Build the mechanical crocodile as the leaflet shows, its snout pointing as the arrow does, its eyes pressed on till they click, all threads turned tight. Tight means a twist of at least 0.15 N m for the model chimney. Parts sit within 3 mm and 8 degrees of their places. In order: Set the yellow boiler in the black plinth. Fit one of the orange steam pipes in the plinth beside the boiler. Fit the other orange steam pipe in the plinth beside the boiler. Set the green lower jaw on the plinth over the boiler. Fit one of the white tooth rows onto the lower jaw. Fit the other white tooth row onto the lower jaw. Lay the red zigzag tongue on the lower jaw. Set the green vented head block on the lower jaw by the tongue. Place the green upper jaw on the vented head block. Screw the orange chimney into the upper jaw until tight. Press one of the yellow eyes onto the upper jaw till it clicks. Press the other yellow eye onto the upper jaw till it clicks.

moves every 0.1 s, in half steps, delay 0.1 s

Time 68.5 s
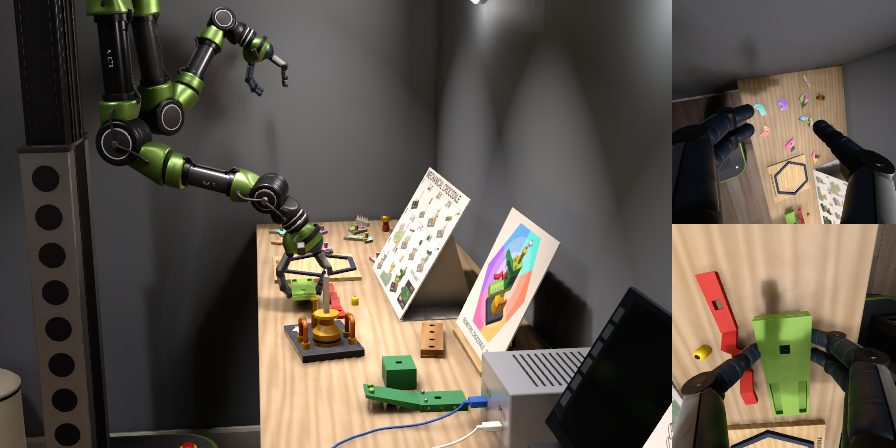C513 R474651737500600500400500491048t500468645i512533646m488533647e376566745 L445551922531591526595473483063t500541645i512460646m488460646e372566864

hold
R499494498
hold
hold
R503472480499498492500
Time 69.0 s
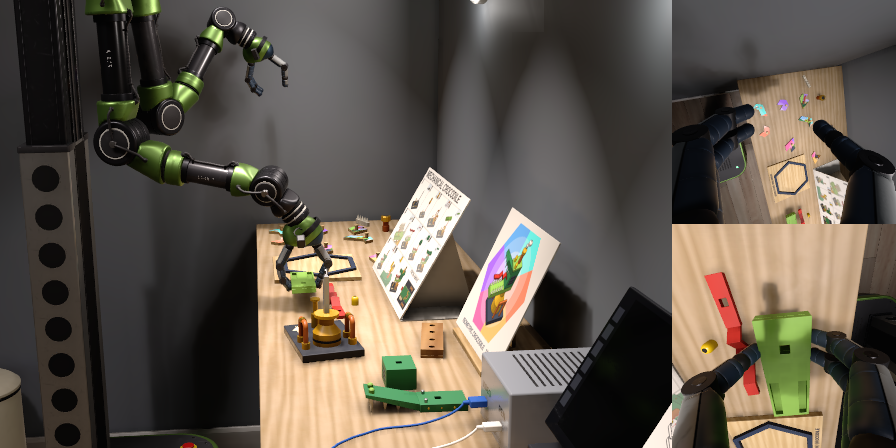C513 R474647737500600500400500491048t500468645i512533646m488533647e374566745 L445551922531591526595473483063t500541645i512460646m488460646e372566864

R506446455499496481500
R512422425495494470500
R515412400491492460500
R522410383484490459500
R524412373482490464500
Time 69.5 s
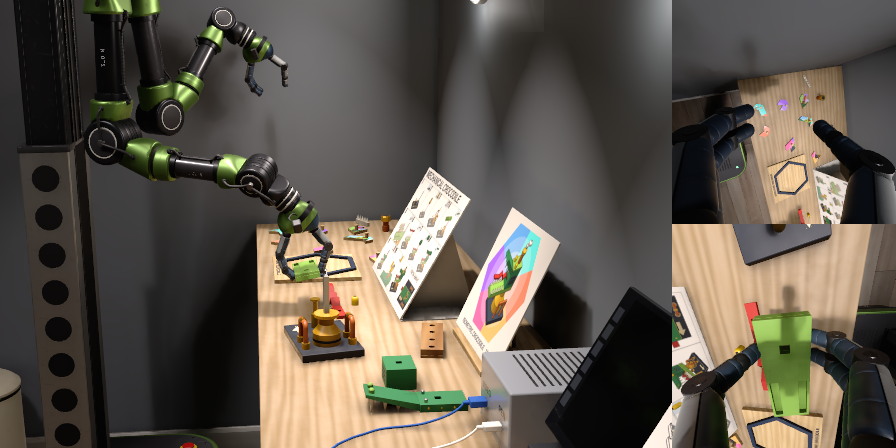C513 R476636726514599498402514488048t500468645i512533646m488533647e369566747 L444551922531591526595473483063t500541645i512460646m488460646e372566864

R527414368480492476500
R528418365483492489500
R531422362492492507500
R533428361500490523500
R533438368512490536500
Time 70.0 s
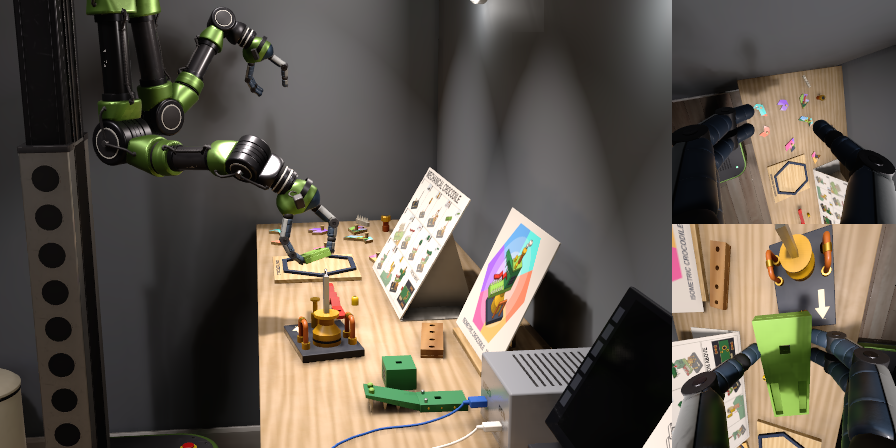C513 R483617696528595489406525479048t500468645i512533646m488533647e375566746 L445551922531591526595473483063t500541645i512460646m488460646e372566864

R530450377518490542500
R526466394523492543500
R520482411523494538500
R512500436519496527500
R506512459513498517500t500521494m500480494
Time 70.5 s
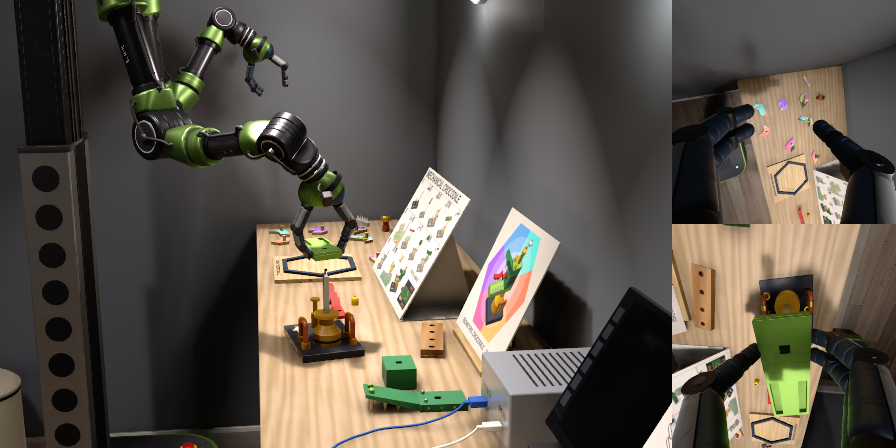C513 R488611675503600502403504474048t500468645i512533646m488533647e402560724 L445551922531591526595473483063t500541645i512460646m488460646e372566864

R501514480505498509500
hold
hold
hold
hold
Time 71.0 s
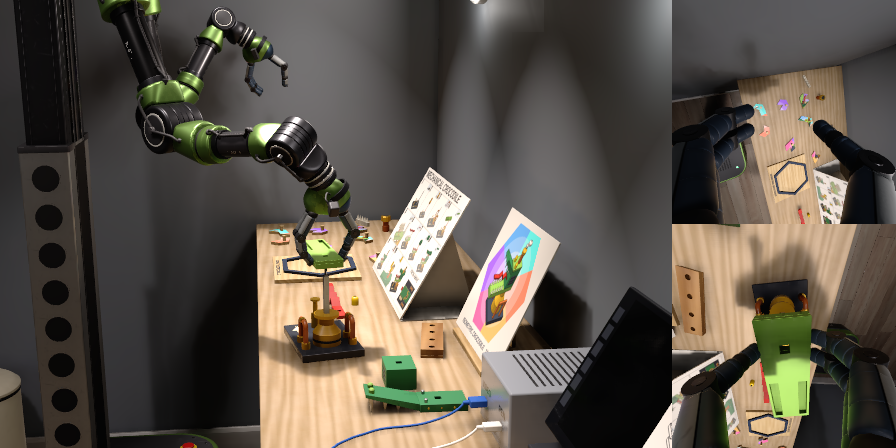C513 R488613670496600507404498473048t500468645i512533646m488533647e408556717 L444551922531591526595473483063t500541645i512460646m488460646e372566864

hold
hold
hold
R497496503
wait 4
R498500501
R498504501
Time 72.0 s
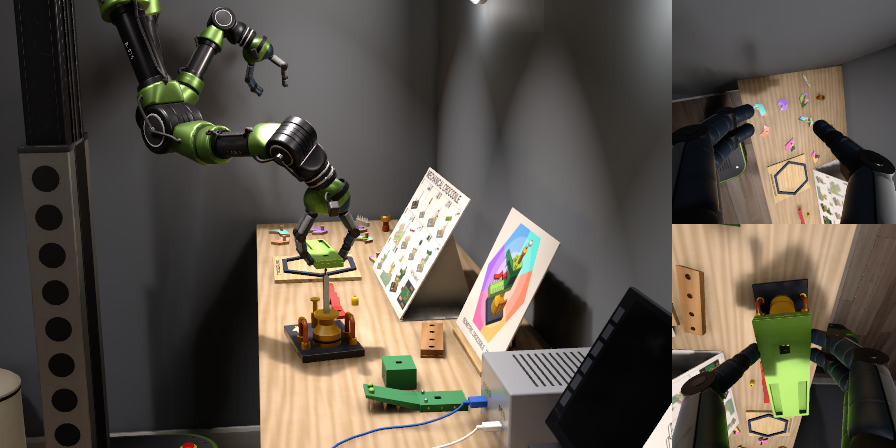C513 R488613670496600507404498473048t500468645i512533646m488533647e408556717 L445551922531591526595473483063t500541645i512460646m488460646e372566864

R498508501
R498508501499500498500
R498508501
R498510501
R498510501
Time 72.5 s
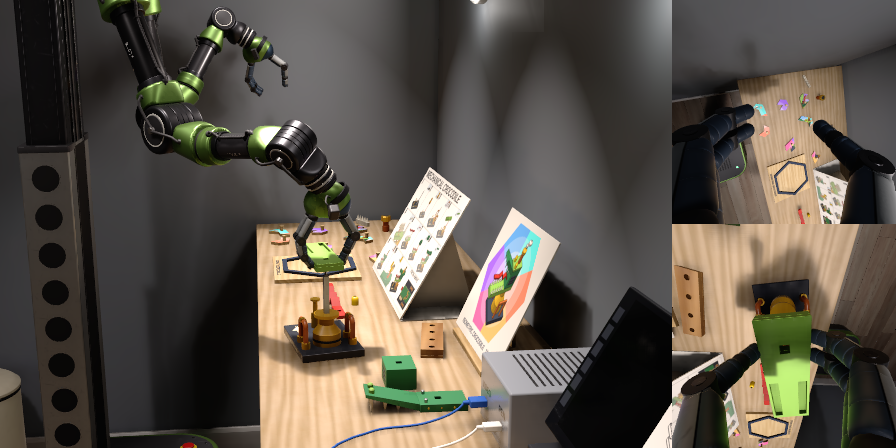C513 R489615670496600507404498473048t500468645i512533646m488533647e408556718 L445551922531591526595473483063t500541645i512460646m488460646e372566864

R498510501
R498510501
R496510501
R496510501
R496510501
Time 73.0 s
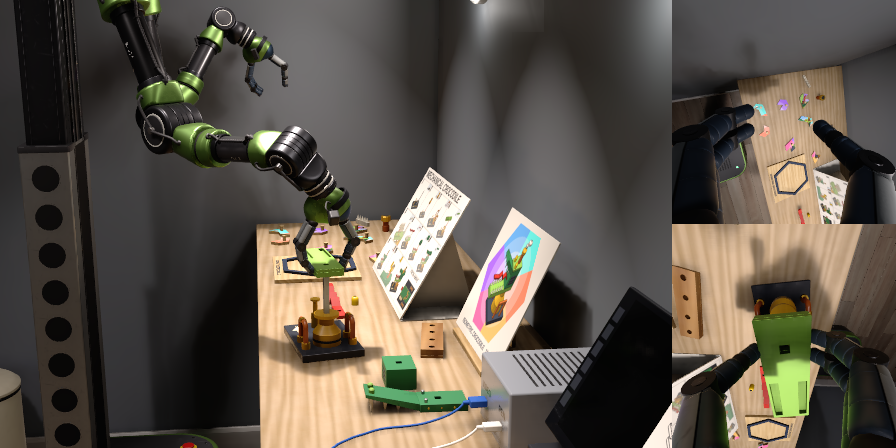C513 R489617670496600507404498473048t500468645i512533646m488533647e408556718 L445551922531591526595473483063t500541645i512460646m488460646e372566864

R498510501
R498510501
R498508501
hold
R498500501
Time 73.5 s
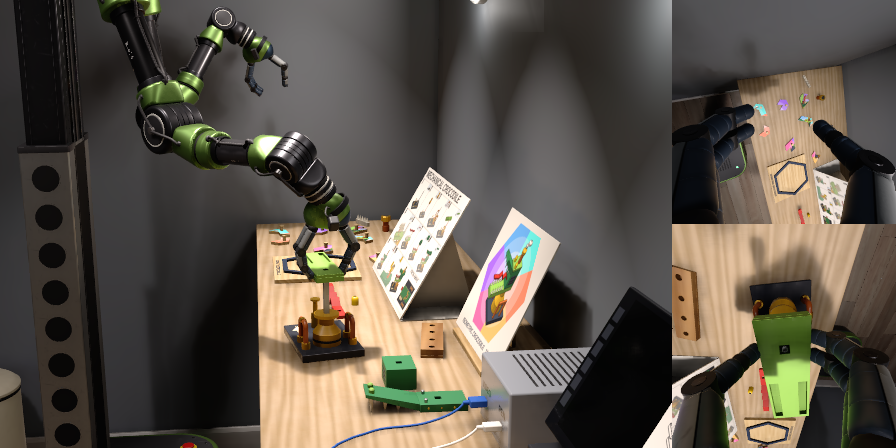C513 R488620670496600507404498473048t500468645i512533646m488533647e408556717 L445551922531591526595473483063t500541645i512460646m488460646e372566864

hold
hold
R498514501
R498530501
R498544501
R498548501
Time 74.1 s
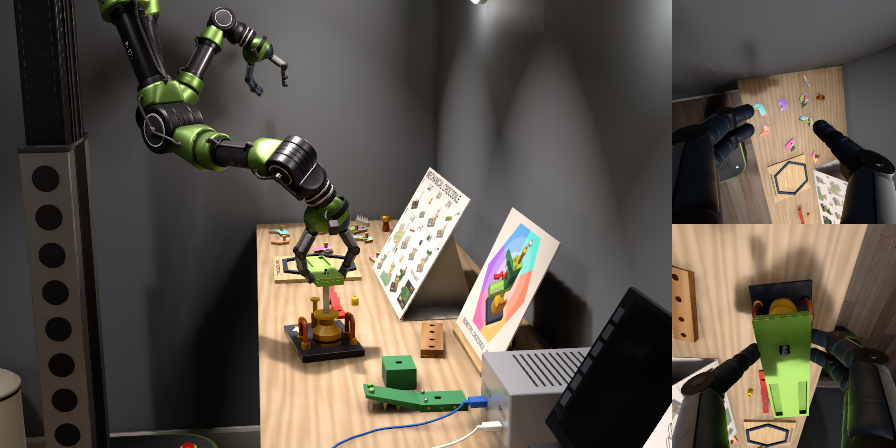C513 R488623670496600507404498473048t500468645i512533646m488533647e408556717 L444551922531591526595473483063t500541645i512460646m488460646e372566864

R498550501
R498550501
R498546501
R498540501
R498530501
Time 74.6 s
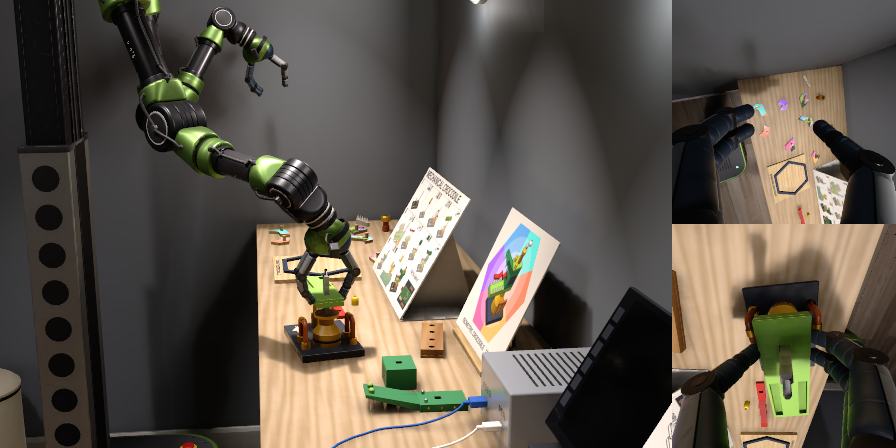C513 R489633670496600507404498473048t500468645i512533646m488533647e410555716 L445551922531591526595473483063t500541645i512460646m488460646e372566864

R498520501
R498510501t500520495i500481495
hold
hold
hold
Rt500511498i500490498m500490498
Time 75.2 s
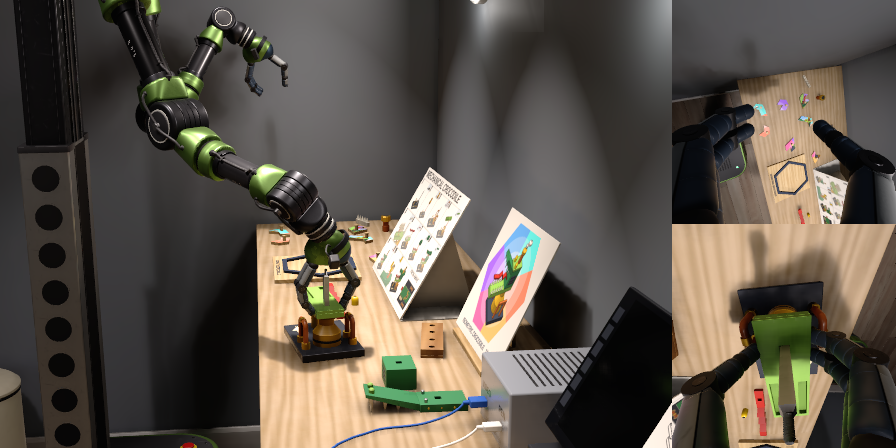C513 R488638670497600507404498473048t500468645i512533646m488533646e411554715 L444551922531591526595473483063t500541645i512460646m488460646e372566864

Rt500501500i500500501m500500501
Rt500499500i500501500m500502500
Rt500497500i500502500m500502500
Rt500496500i500503500m500503500
Rt500492500i500507500m500506500
hold
Ri500504500
Ri500501500
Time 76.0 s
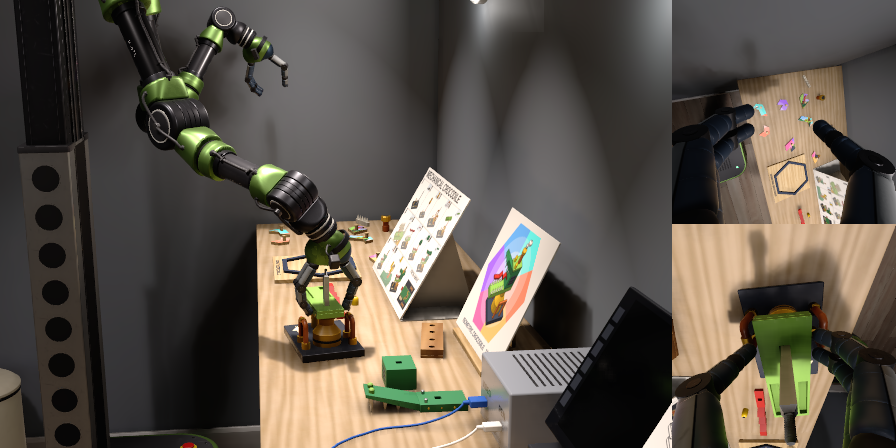C513 R489638670496600507404498473061t500461645i512539647m488539647e411554715 L445551922531591526595473483063t500541645i512460646m488460646e372566864

hold
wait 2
R498488501
R498468501
R498442501
R498414501
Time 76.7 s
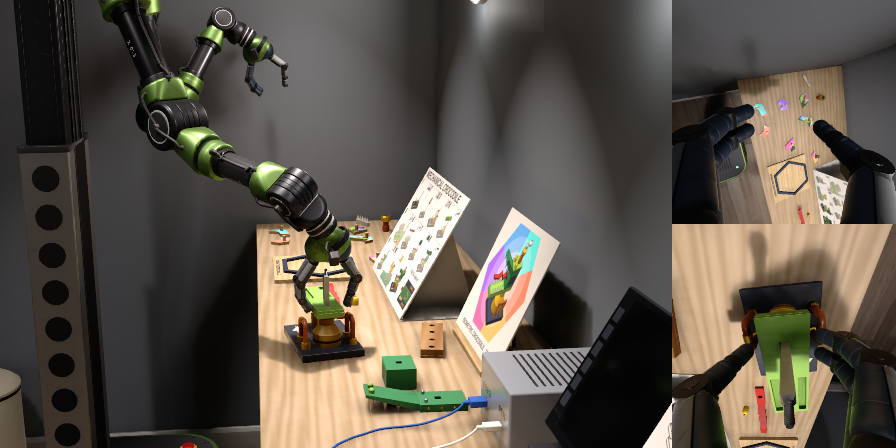C513 R489635670496600507404498473066t500458645i512541647m488541647e411554715 L445551922531591526595473483063t500541645i512460646m488460646e372566864

R496396501
R498384501
R496390501
R496406501
R496434501
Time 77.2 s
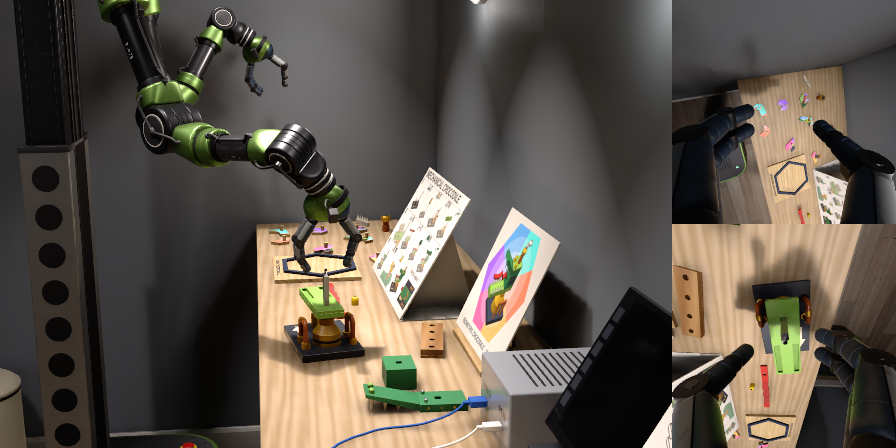C513 R489614670497600506404499473066t500458645i512541647m488541647e408556718 L444551922531591526595473483063t500541645i512460646m488460646e372566864

R497462499
hold
hold
hold
hold
R492474507491500486500
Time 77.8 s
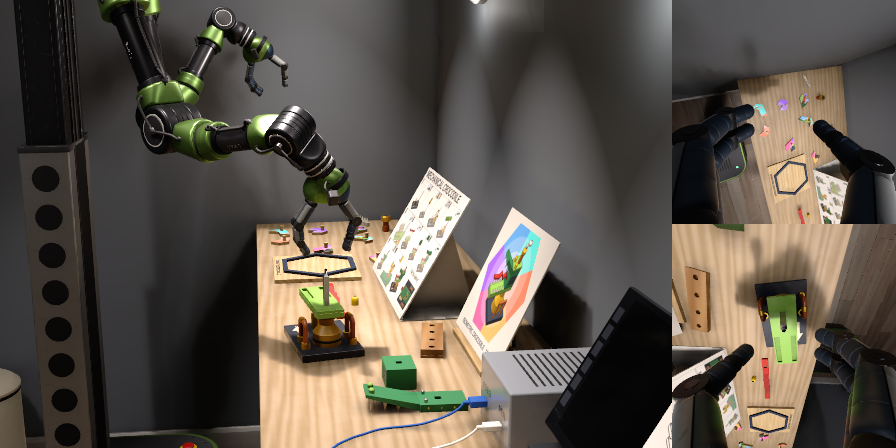C513 R488608670496600507404498473066t500458645i512541647m488541647e408556718 L445551922531591526595473483063t500541645i512460646m488460646e372566864

R483446517480498471500
R469412531468498456500
R454388543464498450500
R445370551469498458500
R442360556479496472500
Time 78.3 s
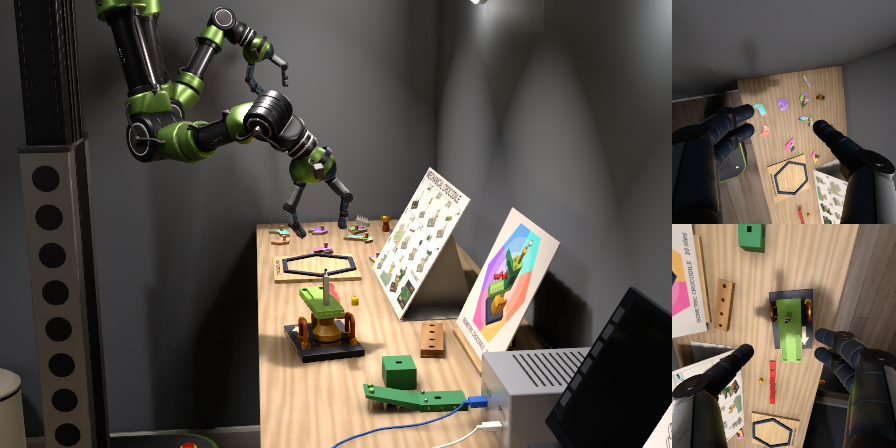C513 R486596673516598492405513472066t500458645i512541647m488541647e396562728 L445551922531591526595473483063t500541645i512460646m488460646e372566864

R444360556
R444364556498496494500
R447376552498496494500
R449390547497496493500
R454408541495498491500
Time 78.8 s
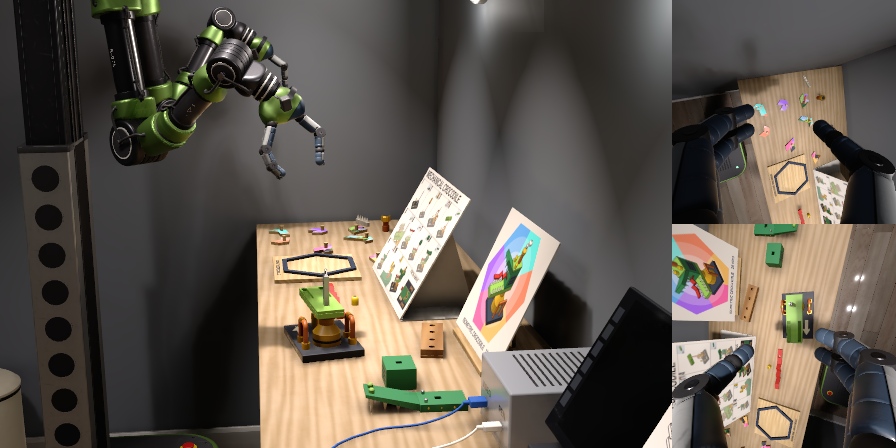C513 R475568685530594483408523467066t500458645i512541647m488541647e386565736 L445551922531591526595473483063t500541645i512460646m488460646e372566864

R460424535495498491500
R466442530497500493500
R475456524499500496500
R484472515
hold
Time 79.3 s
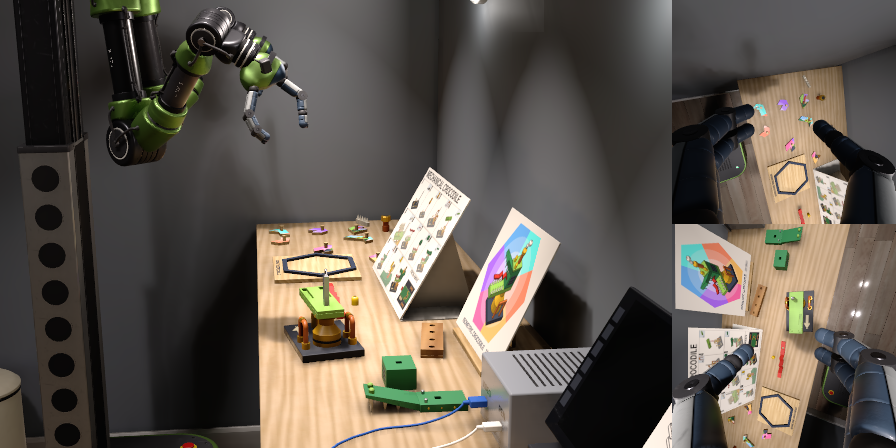C513 R468553692535591480410527466066t500458645i512541647m488541647e384566738 L444551922531591526595473483063t500541645i512460646m488460646e372566864

hold
hold
hold
hold
hold
B505499500
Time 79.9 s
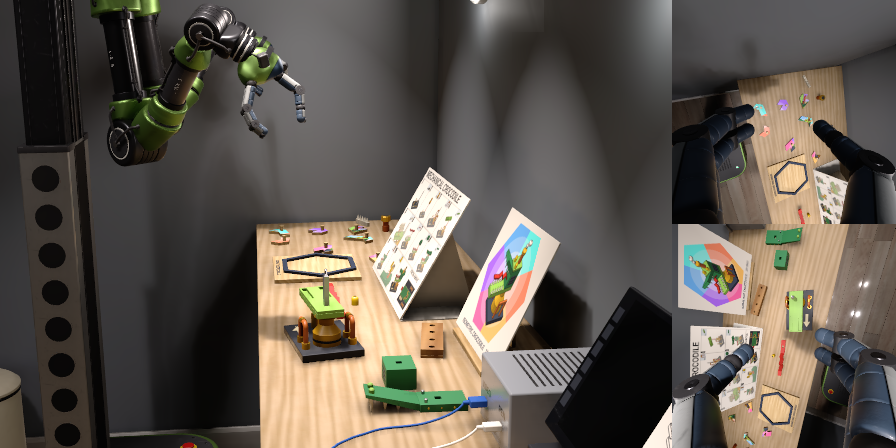C513 R467551693535592480410527466066t500458645i512541647m488541647e385566737 L444551922531591526595473483063t500541645i512460646m488460646e372566864

B515498500
B526496500
B535494500
B543493500
B549492501
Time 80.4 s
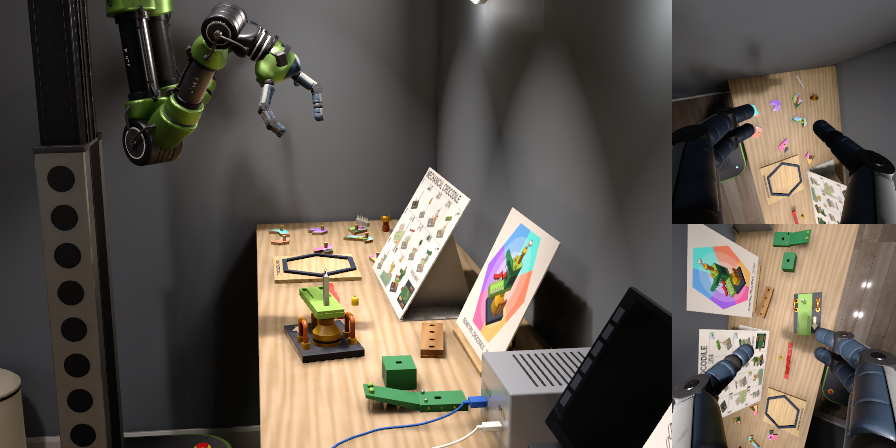C513 R478551692535591480410527466066t500458645i512541647m488541647e395566737 L456550922531591526595472483063t500541645i512460646m488460646e382566863

B553491501
B554491500
B554492500
B551492500
B546492500
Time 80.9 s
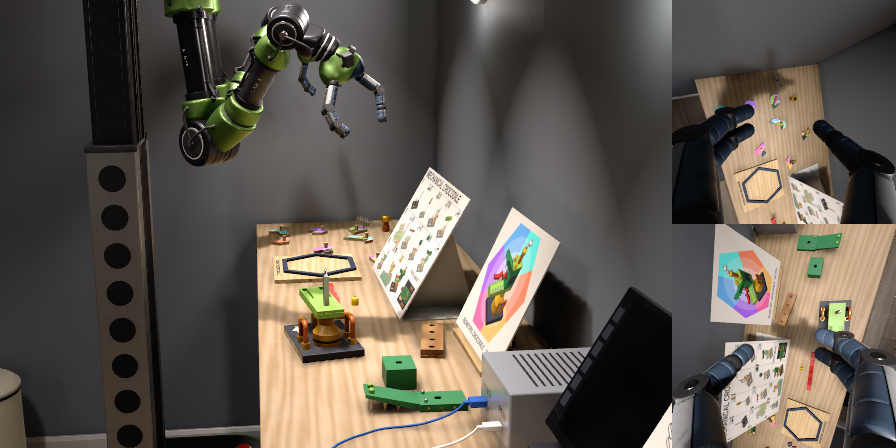C513 R507551691535592480410527466066t500458645i512541647m488541647e424566735 L484551920531591526595473483063t500541645i512460646m488460646e411566861

B539493500
B531495501
B521497500
B511498500
hold
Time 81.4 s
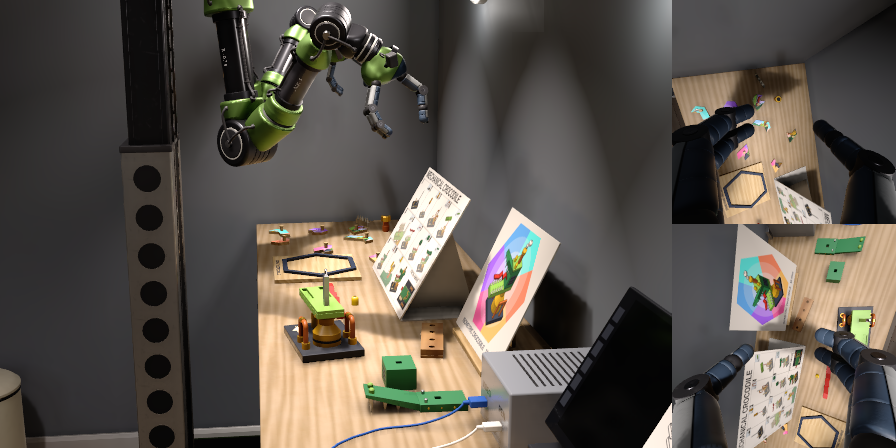C513 R528552689535592480410527466066t500458645i512541647m488541647e444566734 L505551918531591527595473483063t500541645i512460646m488460646e431566860

hold
hold
hold
hold
L507534506495492504500t500495500i500505500m500505500
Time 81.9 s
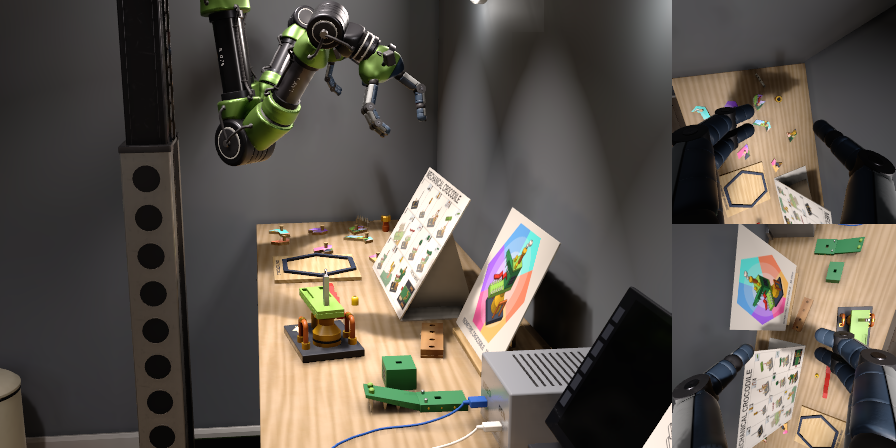C513 R527551689535591480410527466066t500458645i512541647m488541647e445566733 L504551919531591526595473483063t500541645i512460646m488460646e432566860

L508570514489484506500t500488500i500512500m500512500
L508610521485480506500t500488500i500512500m500512500
L507632523486478503500t500488500i500512500m500512500
R494498500 L507648525489478500500t500499500i500501500m500501500
L510654526493476498500t500495499i500504499m500504499
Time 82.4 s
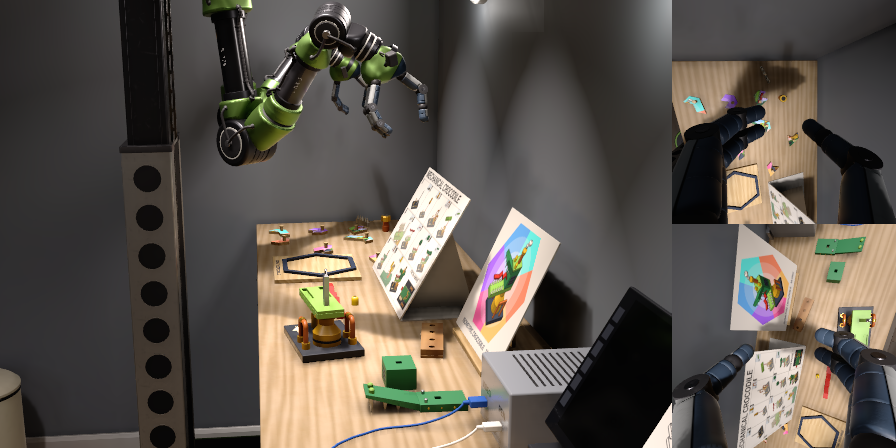C513 R527551689535592480410527465066t500458645i512541647m488541647e445566734 L506569922525594522597475496037t500527645i512473647m488473647e429566855

L513658527496476495500t500497500i500503500m500503500
L513656529497476493500i500505500m500505500
L514656531498474490500t500497501
L515654533497472493500t500498500
L517654539493468498500t500490497i500508498m500508498
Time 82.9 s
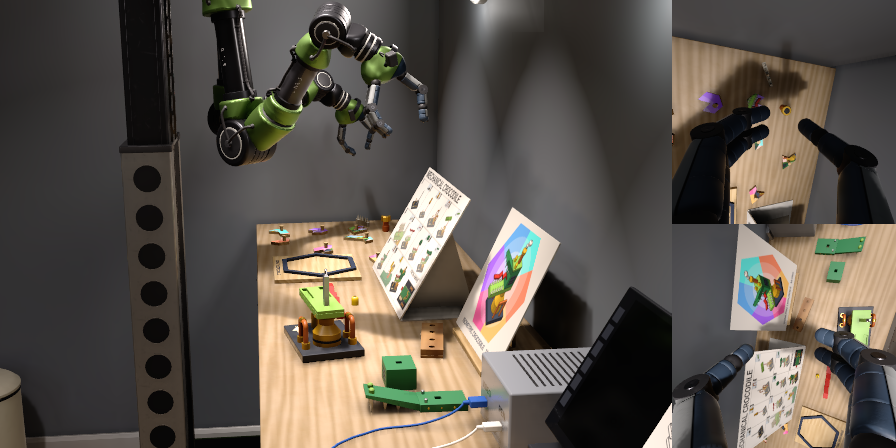C513 R527551689535592480410527466066t500458645i512541647m488541647e445566734 L510601928525594522595472514029t500524645i512477646m488477646e423566849

L518650542488466507500t500498500i500502500m500502500
L522638545481464518500t500493498i500506499m500506499
L523622545476466528500t500504502i500498501m500498501
L521602539476470533500
L514582531480476531500
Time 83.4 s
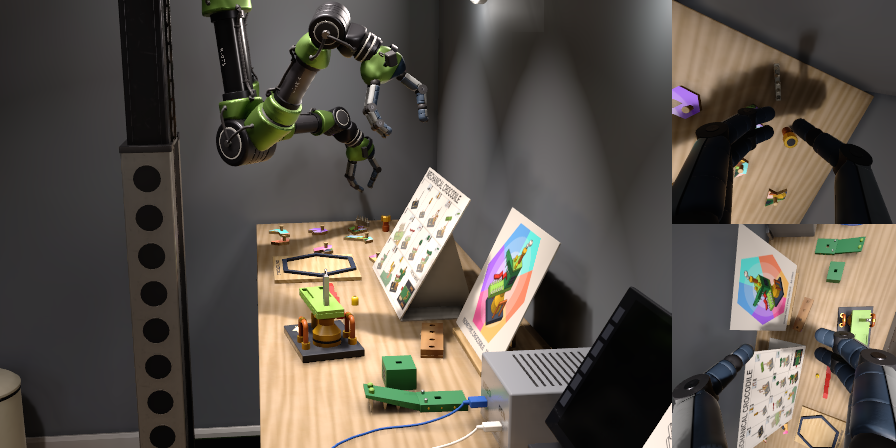C513 R527551689535592480410527466066t500458645i512541647m488541647e445566734 L513629936512598517591482537019t500518644i512482646m488482646e431566858

L508564521487484522500
L502550512
L498532507498496505500
hold
hold
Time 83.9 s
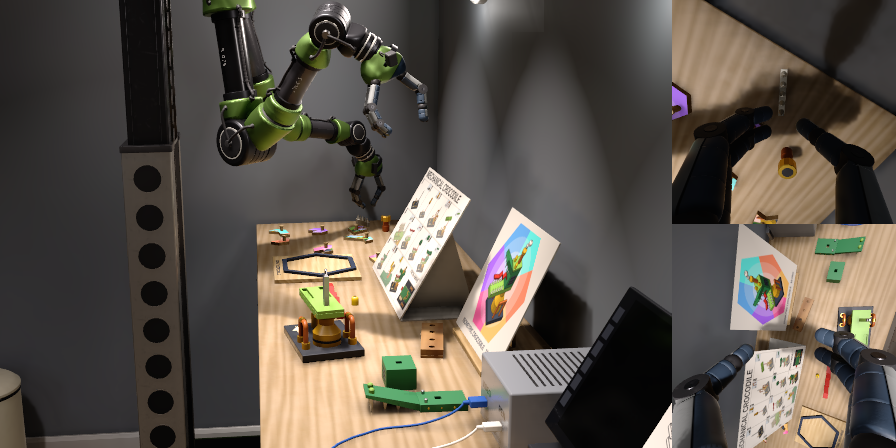C513 R527551690535592480410527465066t500458645i512541647m488541647e445566734 L515643940496600508588500548025t500522646i512479646m488479646e443563869

hold
hold
L496518500
L492538501499498498500
L488554502499496498500
L491558504
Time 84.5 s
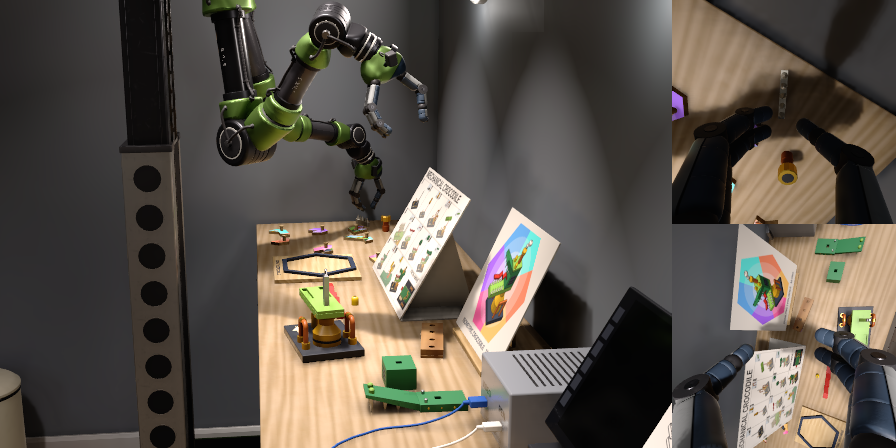C513 R527551689535592480410527466066t500458645i512541647m488541647e445566734 L515646940495600508588500548025t500522646i512479646m488479646e444562870

L493552503
L494542502
L496524501
L497512499
hold
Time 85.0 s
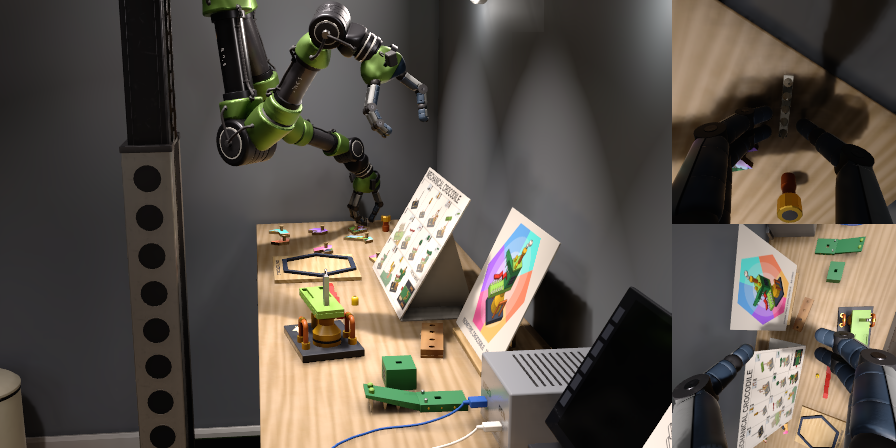C513 R527551689535592480410527465066t500458645i512541647m488541647e445566734 L514656941496600507587500549025t500522646i512479646m488479646e447561873

hold
hold
Lt500495500i500504500m500504500
hold
Lt500494500i500505500m500505500
Lt500494500i500505500m500505500
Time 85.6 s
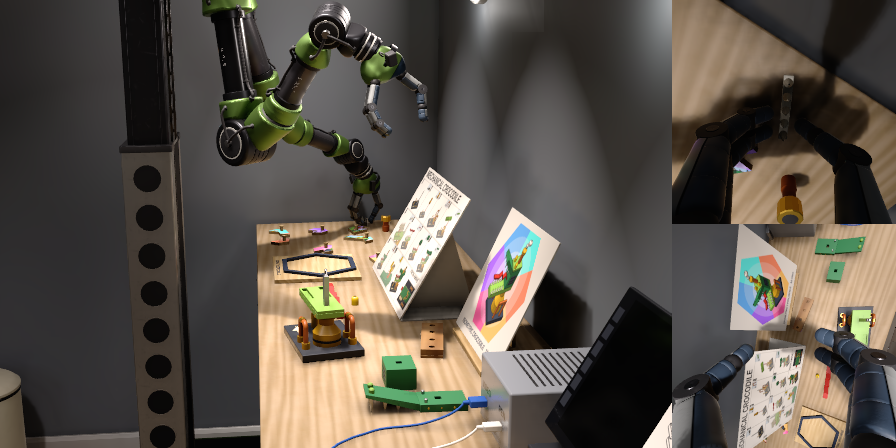C513 R527551689535592480410527466066t500458645i512541647m488541647e445566734 L514657941496600507587500549020t500519646i512482646m488482646e447561874

Lt500494500i500505500m500505500
Lt500494500i500505500m500505500
Lt500494500i500505500m500505500
Lt500499500i500502500m500501500
Lt500496498i500503499m500503499
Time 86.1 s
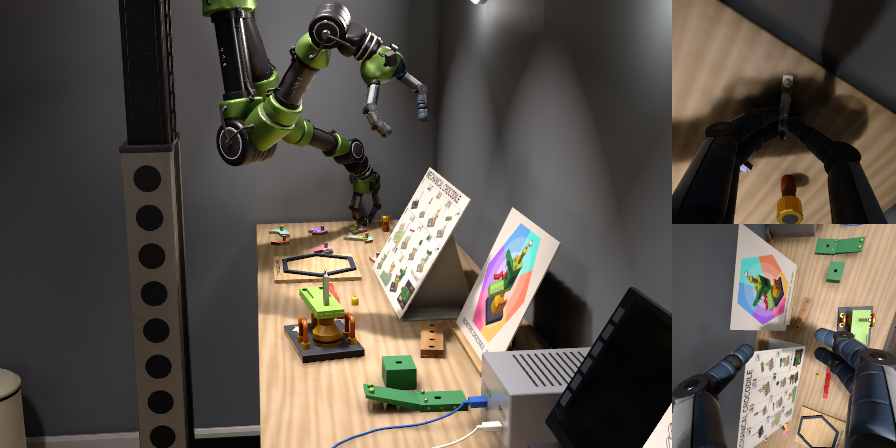C513 R527551689535592480410527466066t500458645i512541647m488541647e445566734 L514657941496600507587500549007t500512646i512487647m488487647e447561874

Lt500492495i500506497m500506497
L498496501t500488494i500508496m500508496
L498476501
L498452501t500490496i500508497m500508497
L497438499
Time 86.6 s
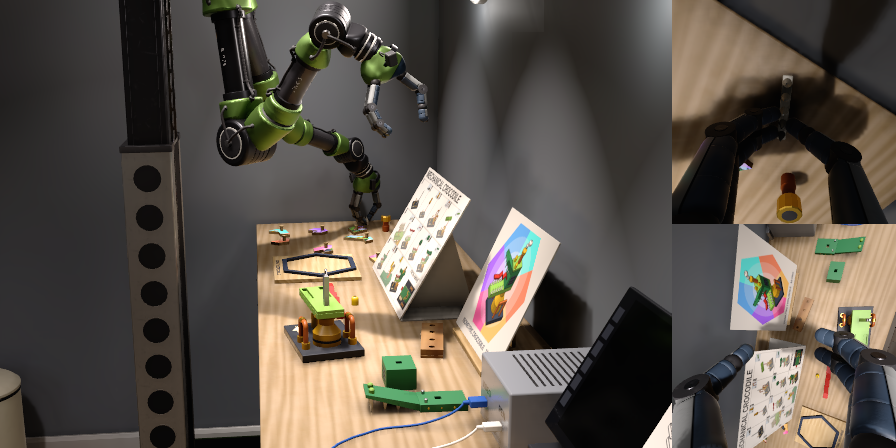C513 R527551690535592480410527465066t500458645i512541647m488541647e445566734 L514655941496600507587500549005t500510645i512488646m488488646e447561873

L497438499
L497456499
L497476499
hold
L500496500
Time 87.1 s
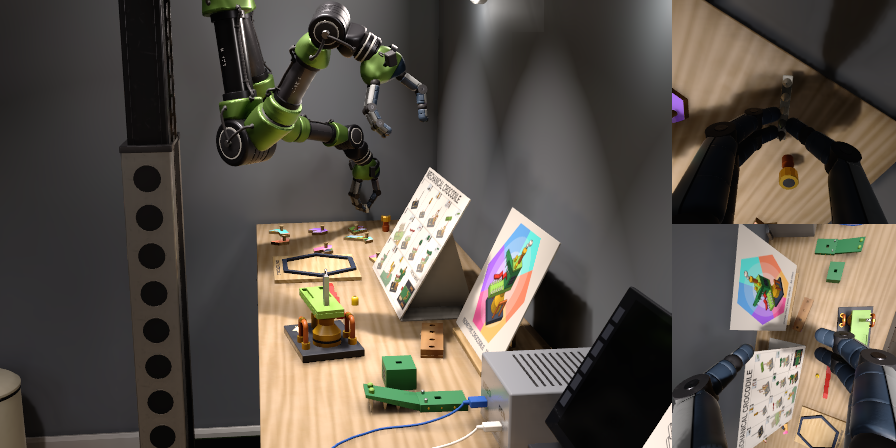C513 R527551689535592480410527466066t500458645i512541647m488541647e445566734 L514646941496600507587500549005t500510645i512488646m488488646e443563870

hold
hold
L502480495506506489500
L506458489515512477500
L514430480522520468500
L520410473523526465500
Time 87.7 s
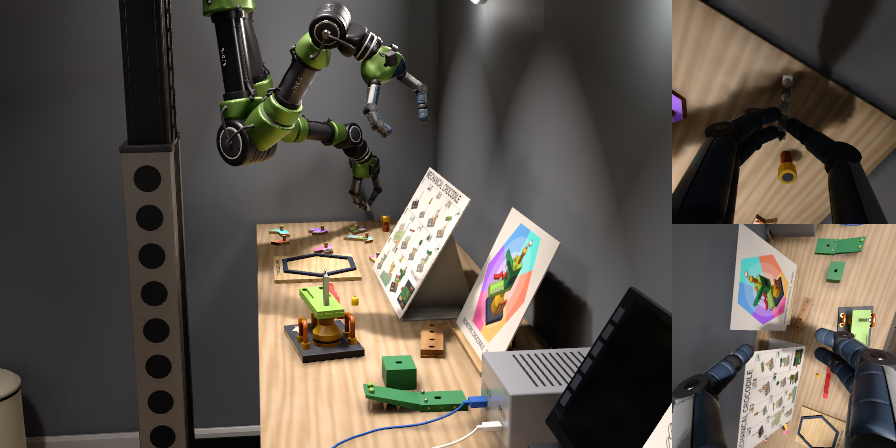C513 R527551690535592480410527465066t500458645i512541647m488541647e445566734 L514644941499600509588497548005t500510645i512488646m488488646e440564867

L525406471519528471500
L528412472516524479500
L527426475510520488500
L524438478507516491500
L519450482506510493500
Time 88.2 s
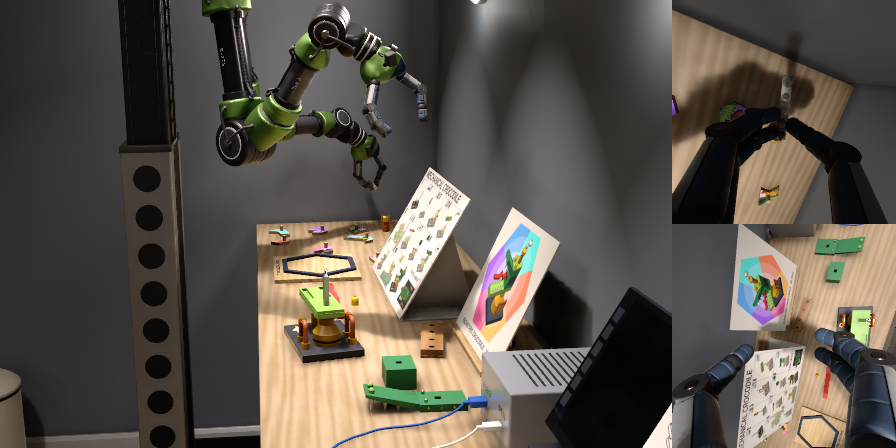C513 R527551689535592480410527466066t500458645i512541647m488541647e445566734 L520625935522595521592473529005t500510645i512488646m488488646e431566858

L516460485504506494500
L509474490
hold
L499494498
hold
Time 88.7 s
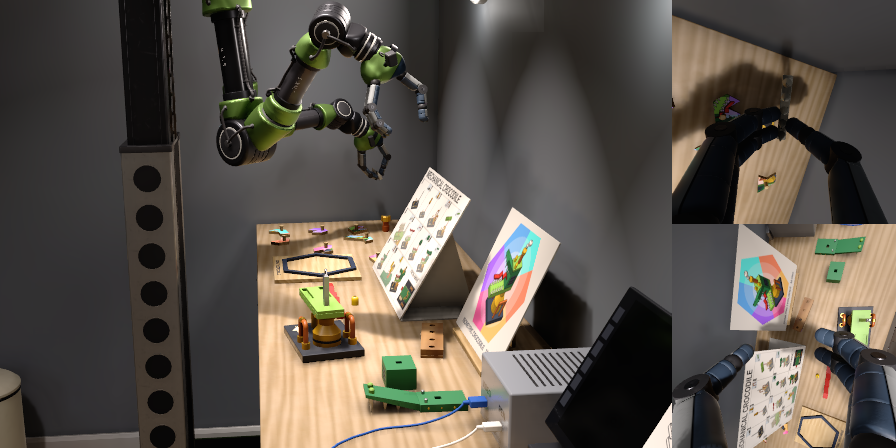C513 R527551689535592480410527466066t500458645i512541647m488541647e445566734 L523618932526594522592469524005t500510645i512488646m488488646e430566856

Lt500491497i500509497m500509497
hold
B499499500
B498496500
B497492500
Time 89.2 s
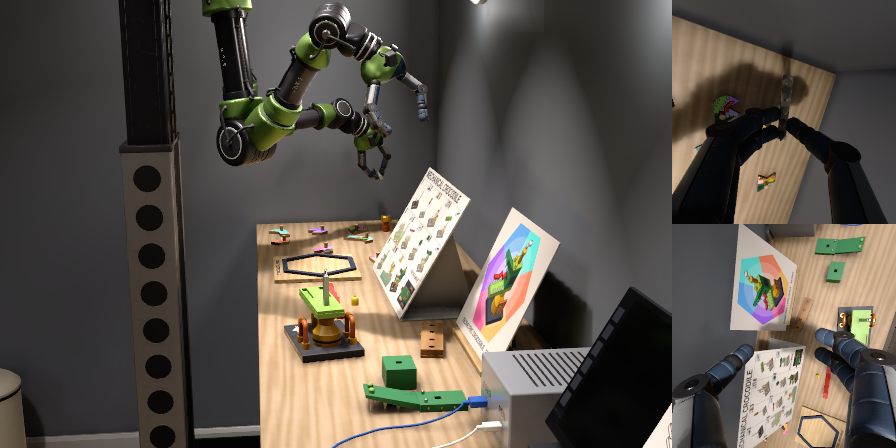C513 R527551689535592480410527465066t500458645i512541647m488541647e445566733 L523618932526594522592469524005t500510645i512488646m488488646e430566856

B496487500
B495482500
B493478500
B491474500
B490470500
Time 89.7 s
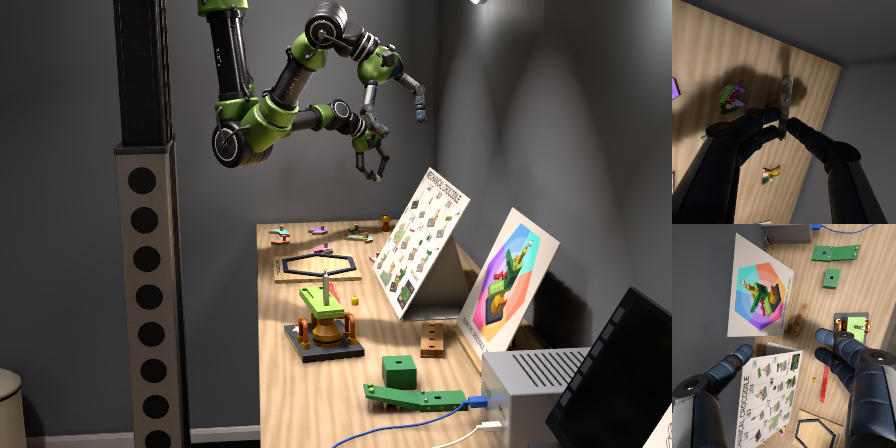C513 R525551682535592480410527465066t500458645i512541647m488541647e443566725 L522618924526594522592469524005t500510645i512488647m488488646e428566848

B489466499
B487462499
B486458500
B485455500
B484452500
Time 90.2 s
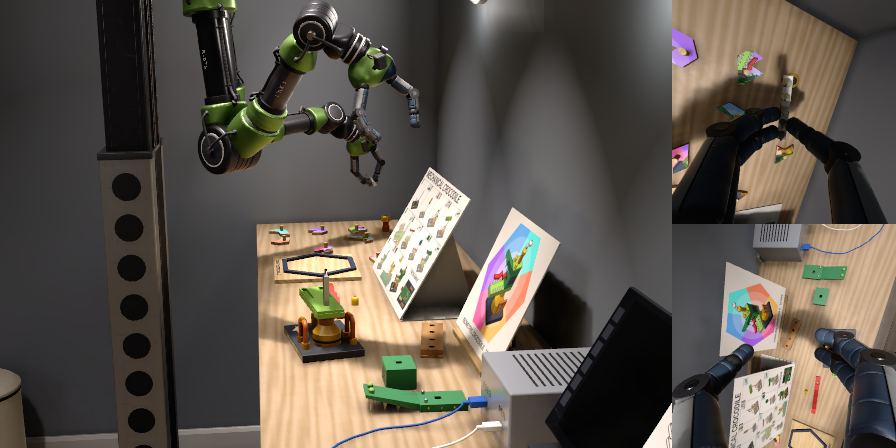C513 R520551661535592480410527466066t500458645i512541647m488541647e438566705 L517618904526594522592469524005t500510645i512488647m488488646e424566828

B483448500
B482445500
B481443499
B480440499
B480438500
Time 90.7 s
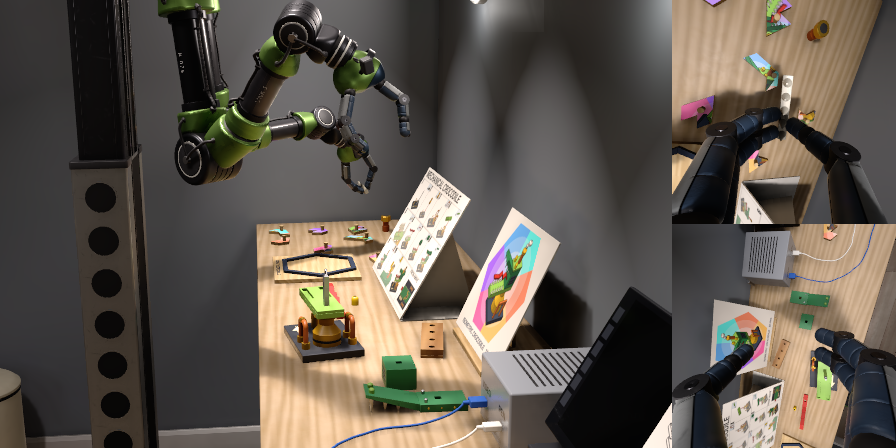C513 R513551631535592480410527466066t500458645i512541647m488541647e431566675 L510618874526594522592469524005t500510645i512488647m488488646e417566798

B479436500
B478434499
B478432499
B478432500
B477431500
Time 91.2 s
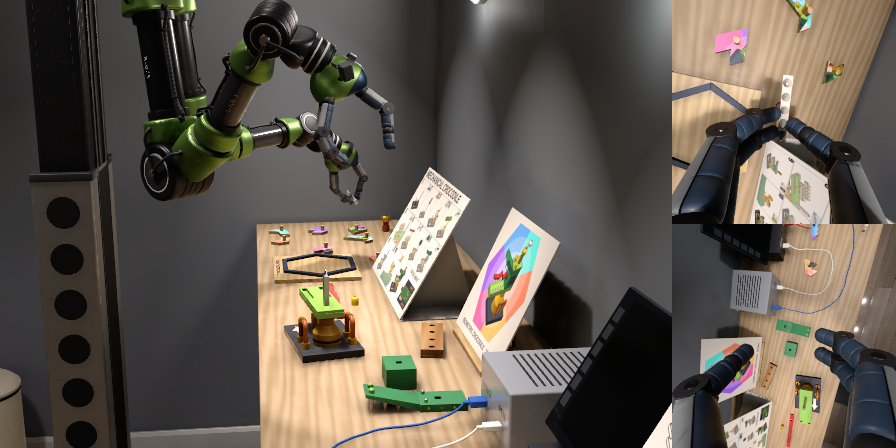C513 R505551594535592480410527466066t500458645i512541647m488541647e423566638 L502618837526594522592469524005t500510645i512488647m488488646e409566761

B477430499
B477430499
B477430500
B477430500
B477430499
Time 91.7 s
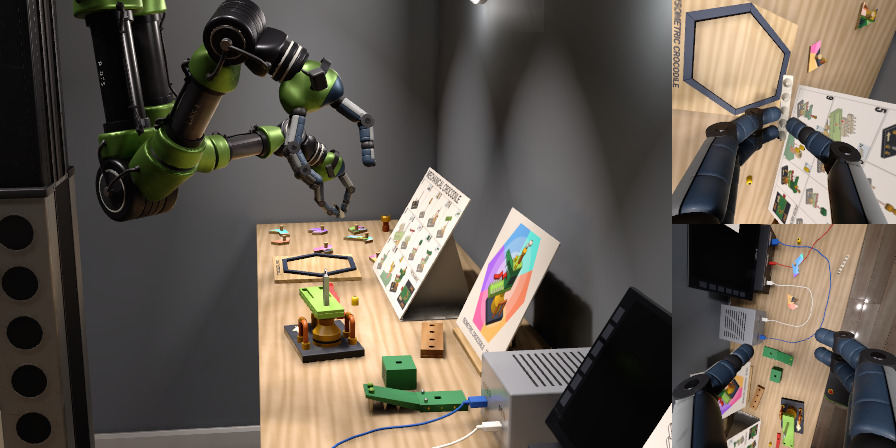C513 R496551554535592480410527466066t500458645i512541647m488541647e414566599 L493618797526594522592469523005t500510645i512488647m488488646e400566721

B477431499
B477432500
B478434500
B479435500
B480437499
